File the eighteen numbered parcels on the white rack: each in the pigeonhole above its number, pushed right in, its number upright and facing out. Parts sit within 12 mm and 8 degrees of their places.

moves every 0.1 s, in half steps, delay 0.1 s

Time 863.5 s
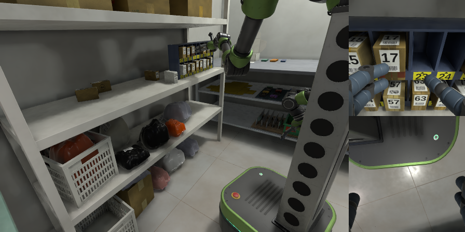C524 R668651461500600500441500581126t500425646i512574647m488574647e700538426 L548529593427529562566507575048t500532645i512468646m488468646e574538463

L490508455489534569500
L486508454489536574500
L483508454489536574500
L479508452490536576500
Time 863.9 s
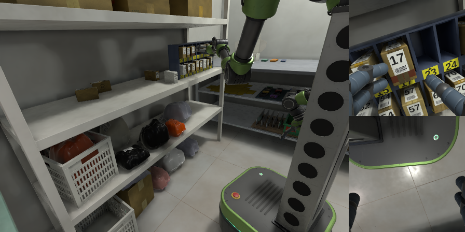C524 R668651460500600500441500581126t500425646i512574647m488574647e700538426 L547530586435504576570542558051t500534645i512467646m488466647e572546452

L477508453490536576500
L476508452490536576500
L474506453491536575500
L474506453491536575500
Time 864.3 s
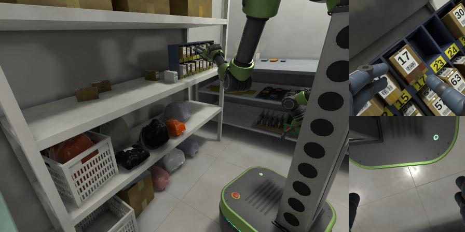C524 R668651460500600500441500581126t500425646i512574647m488574647e700538426 L543531578456485588555573541051t500534645i512467646m488466647e568551441

L473506452491536575500
L473506452491536575500
L474506453493536573500
L478506458493534568500
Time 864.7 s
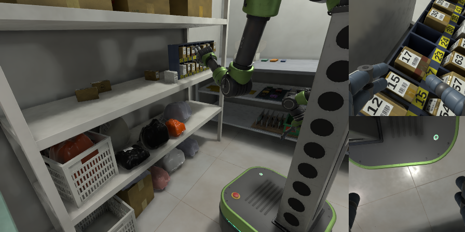C524 R668651460500600500441500581126t500425646i512574647m488574647e700538426 L539532571484476596526592527051t500534645i512467646m488466647e565554433

L481502463495530558500
L486502472496524544500
L490502480498516531500
L495500488498510518500
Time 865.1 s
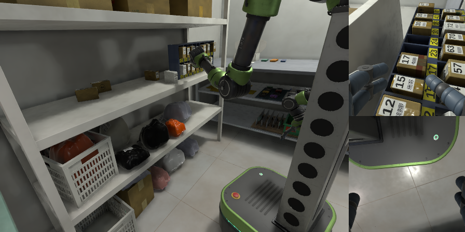C524 R668651460500600500441500581126t500425646i512574647m488574647e700538426 L537533565508478597500597522051t500534645i512467646m488466647e562555430

hold
hold
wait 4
L501498501
hold
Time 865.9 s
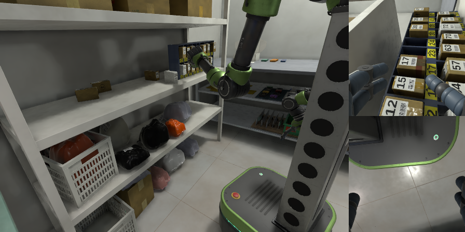C524 R668651460500600500441500581126t500425646i512574647m488574647e700538426 L536534564512479597495598522051t500534645i512467646m488466647e561555430

hold
hold
hold
B501502500
B502506500
